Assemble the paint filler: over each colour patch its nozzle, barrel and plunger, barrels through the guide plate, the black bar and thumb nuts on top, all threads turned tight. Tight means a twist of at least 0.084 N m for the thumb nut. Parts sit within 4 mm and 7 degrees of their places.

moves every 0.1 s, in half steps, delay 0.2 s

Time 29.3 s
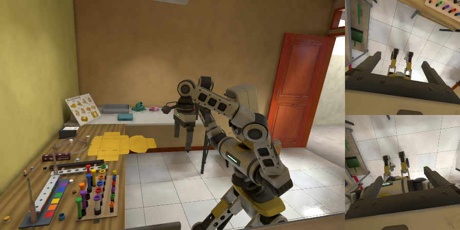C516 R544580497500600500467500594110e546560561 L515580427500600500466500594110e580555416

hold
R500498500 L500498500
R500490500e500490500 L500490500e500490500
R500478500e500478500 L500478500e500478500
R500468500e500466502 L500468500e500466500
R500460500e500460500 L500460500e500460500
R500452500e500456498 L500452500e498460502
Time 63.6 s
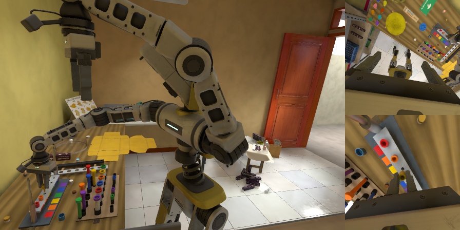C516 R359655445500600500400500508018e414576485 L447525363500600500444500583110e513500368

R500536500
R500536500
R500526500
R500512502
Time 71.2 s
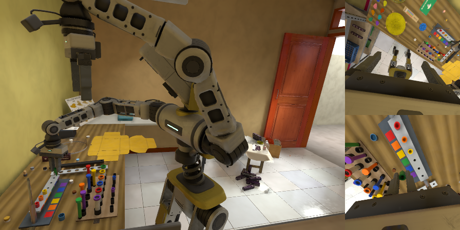C516 R364640455501600499400501508018e416568502 L447525364500600500444500583110e513501368

R471570502e494532455
R492554501
R500530500
hold
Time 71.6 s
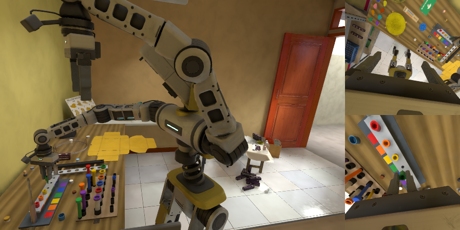C516 R357653455501600500400501508018e414575492 L447525363500600500444500583110e513501368

hold
R500500500
R500502500
R500516500
R500532500
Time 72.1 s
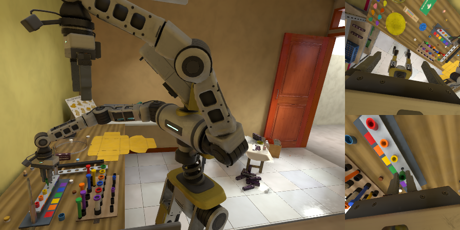C516 R357655455500600500400501508018e414575491 L447525363500600500444500583110e513501368

R500538500
R498534500
R500520500
hold
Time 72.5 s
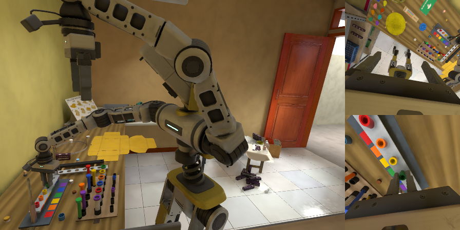C516 R357662455501600499400501508018e415580488 L447525363500600500444500583110e513501368

hold
hold
R500500502502500500517
hold
hold
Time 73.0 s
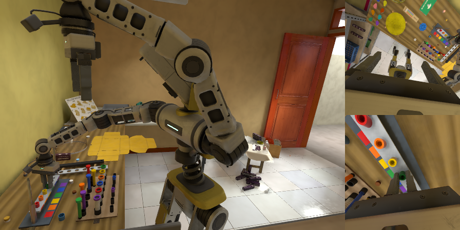C516 R357663455500600500400501508018e415580488 L447525363500600500444500583110e513501368

hold
R500496498
R500474498
R502448500
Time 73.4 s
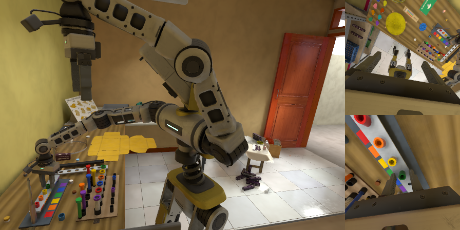C516 R357662455500600500400500508035e415580488 L447525363500600500444500583110e513501368

R517428508
R538426517e512448576
R565452529e520458590
R586482538e531474595 Le500498500
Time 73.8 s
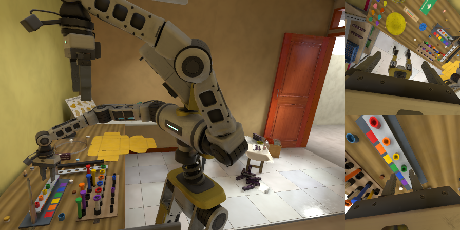C516 R361649457500600500400500508035e415571499 L447525363500600500444500583110e513500368

R597500542e540488592
R597502542e543486585
R597502542
R595500542
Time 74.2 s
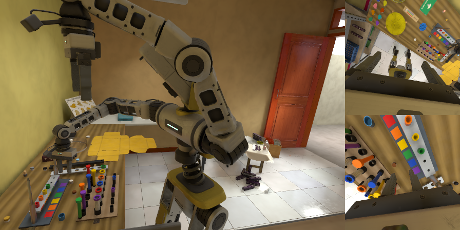C516 R380646466499600500400499508035e423567518 L447525364500600500444500583110e513501368

R595502542
R597502542
R597502542
R595502542
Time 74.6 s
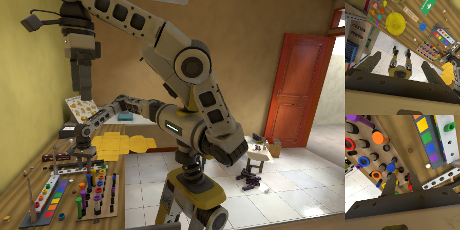C516 R401646475500600500400500508035e435566533 L447525363500600500444500583110e512501368

R595502542
R591506539
R576530533
R555556524498500500500
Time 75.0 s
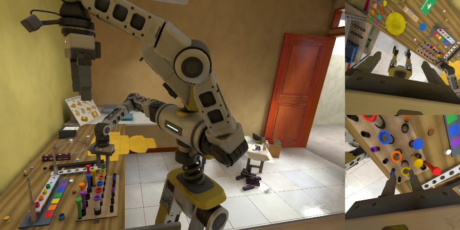C516 R421647484500600500400500508035e449564544 L447525364500600500444500583110e512501368

R529560512
R509548505
R502526500
R502510500
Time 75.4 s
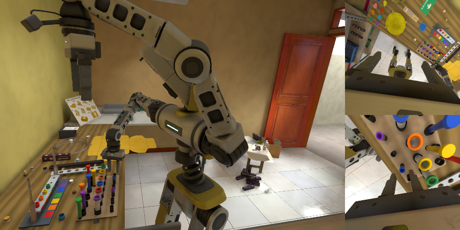C516 R429658487500600499400500508035e450564544 L447525363500600500444500583110e512501368

hold
hold
R498516500
R498530500
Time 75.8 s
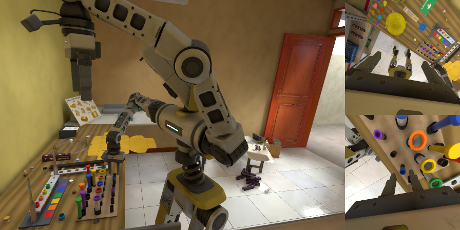C516 R429660487500600500400500508035e449565544 L447525363500600500444500583110e512501368

R500534500
R502528500
R500516500
R500506502
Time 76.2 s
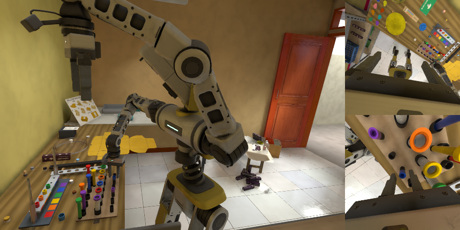C516 R429666487500600500400500508035e445566542 L447525363500600500444500583110e512501368

hold
R500500500
R500500500500500500478
hold
hold
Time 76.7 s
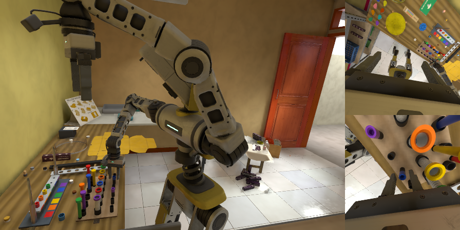C516 R429667487500600500400500508035e445566541 L447525363500600500444500583110e512501368

hold
R500496500
R500474500500500500493
R498446500500500500504
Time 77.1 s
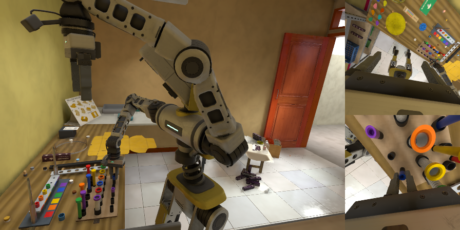C516 R429667487500600500400500508018e445566541 L447525363500600500444500583110e512501368

R496422497
R488408496
R473408492
R453418487
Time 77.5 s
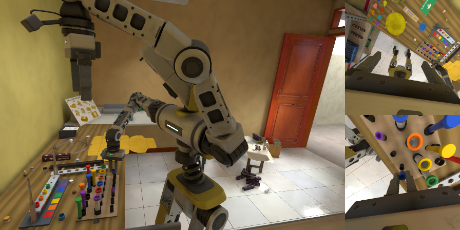C516 R428651487500600500400500508018e453563546 L447525363500600500444500583110e512501369

R430444480
R411470473
R401488470
R399496472
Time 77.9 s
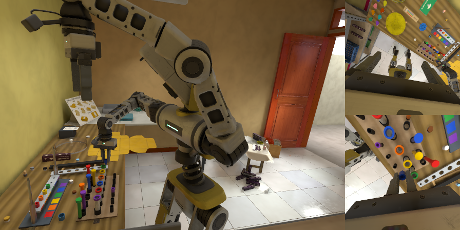C516 R414638483500600500400500508018e448564543 L447525364500600500444500583110e512501369

R401500472e436504451
R401500472e437498445
R401500472e440498441
R401500472
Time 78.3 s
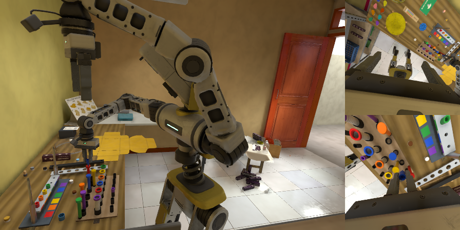C516 R392638477501600500400501508018e434565532 L447525363500600500444500583110e513500368

R401500472
R401502472
R403512474
R409524475
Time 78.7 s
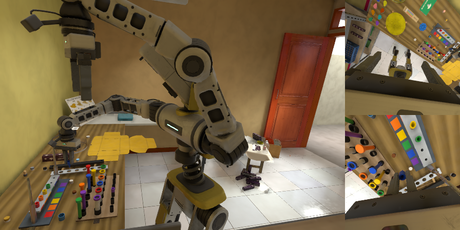C516 R371638471501600499400501508018e423566517 L447525364500600500444500583110e513500368

R430550480
R453570487
R476568497
R492552501
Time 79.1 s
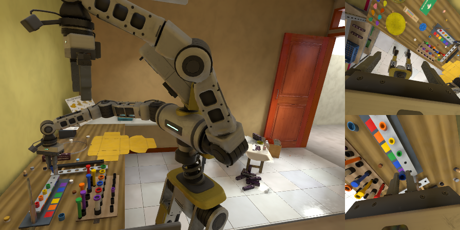C516 R355647466501600499400501508018e416572500 L447525363500600500444500583110e513500368

R498528502e498508488
R500510500
hold
hold
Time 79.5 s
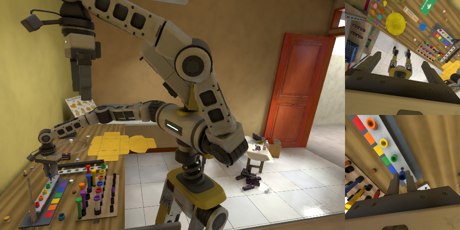C516 R354655466500600499400500508018e415575496 L447525363500600500444500583110e513500368

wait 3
R502502502
hold
R500500500
hold
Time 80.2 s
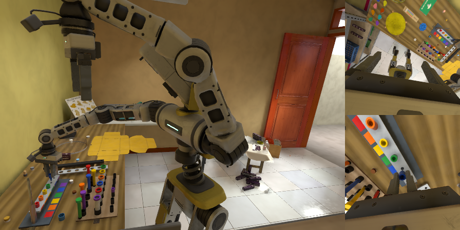C516 R354655466500600499400500508018e415575496 L447525363500600500444500583110e513500368

hold
R500516500
R500532498
R500538498
R500534498
R500520500
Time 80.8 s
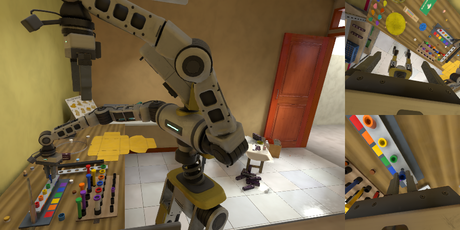C516 R354659466500600499400500508018e415579494 L447525363500600500444500583110e513500368

hold
R500500500
hold
R500500500502500500517
hold
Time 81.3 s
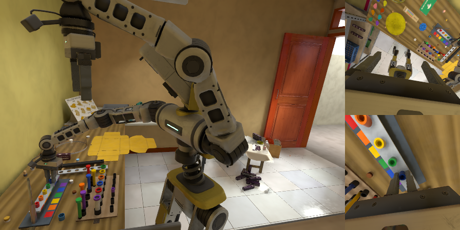C516 R354663466500600499400500508018e416580493 L447525363500600500444500583110e513500368

R500500500500500500500
R500500500
R500496500
R500474500502500500500
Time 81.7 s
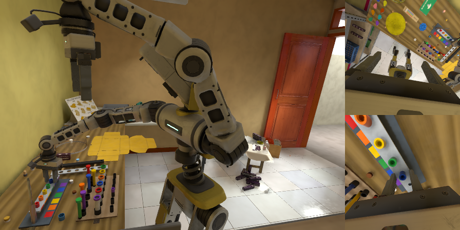C516 R354663466500600500400500508035e416580492 L447525363500600500444500583110e513500368

R504448501504498501500
R526432500506496499500
R553432499506496499500
R577452499506496499500e517458569
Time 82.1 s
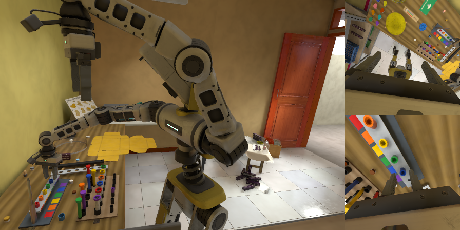C516 R357653466500600503400500506035e416574498 L447525363500600500444500583110e513500368

R593478497508496499500
R602494494508496499500
R604500494506496499500
R604500494506496499500
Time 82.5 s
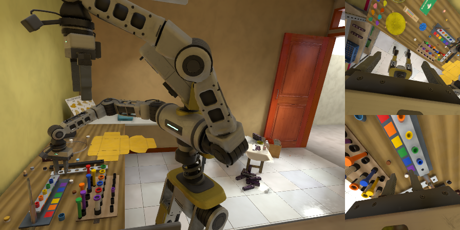C516 R375646465499600508400499503035e420568512 L447525363500600500444500583110e513500368

R606502495506496497500
R606502495506496497500
R604502494506496499500
R604500494506496499500e507498511
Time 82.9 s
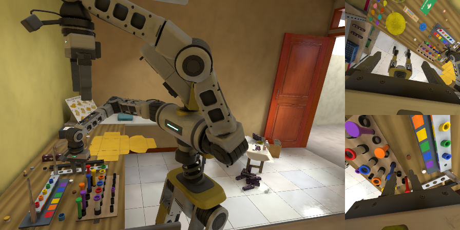C516 R398646464499599513400499500035e424567519 L447525363500600500444500583110e513500368

R604502494506496499500e502500502
R602504494506496499500e497504494
R600512496506496497500e492510485
R583534495506496499500e485518474
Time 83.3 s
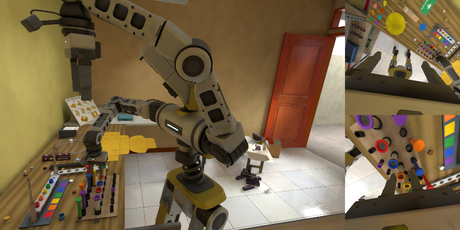C516 R420647463499598518400499497035e425568521 L447525363500600500444500583110e513500368

R565554495504498499500
R539556497
R516546500
R504526501
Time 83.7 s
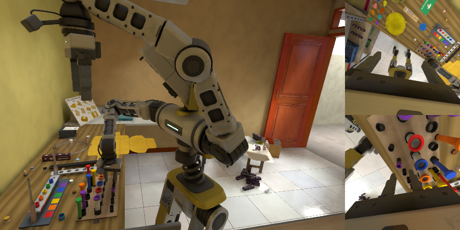C516 R435656462499598521400500495035e422573515 L447525363500600500444500583110e513500368

R500508500
hold
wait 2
R500516500
R500532498
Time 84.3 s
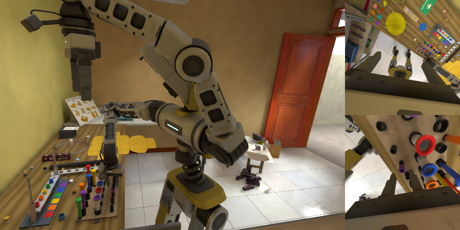C516 R435659462499598521400500495035e422574514 L447525363500600500444500583110e513500368

R500536498
R500528500
R500516500
R500506500
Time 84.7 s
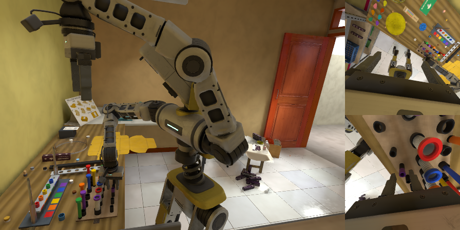C516 R435666462499598521400500496035e421577512 L447525363500600500444500583110e513500368

hold
hold
R500500500500500500478
hold
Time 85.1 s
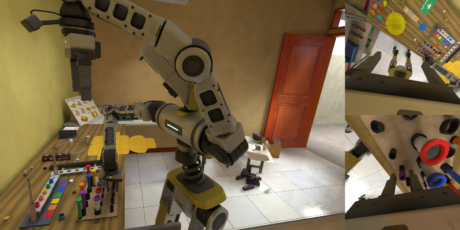C516 R435667462499598521400500495035e421578512 L447525363500600500444500583110e513500368

hold
hold
R500494500
R500470500500500500493
R498442500
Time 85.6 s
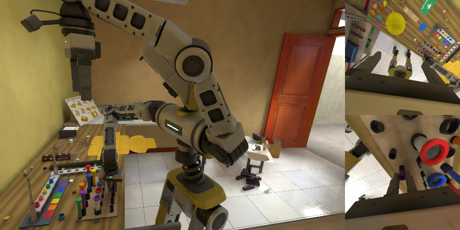C516 R435667462499598521400500495018e421577512 L447525363500600500444500583110e513500368

R494418501500500500504
R485404504
R465406507500502500500
R442420512502506500500e514462528
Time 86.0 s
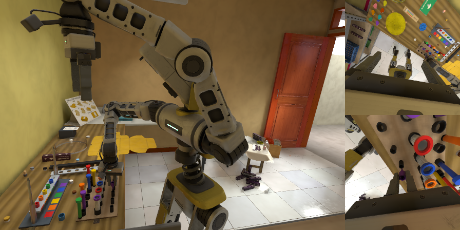C516 R434653462499598520400500495018e423571518 L447525363500600500444500583110e513500368

R417450517502508500500e511472520
R401478518500510500500
R394494520500510500500
R392498519500510500500
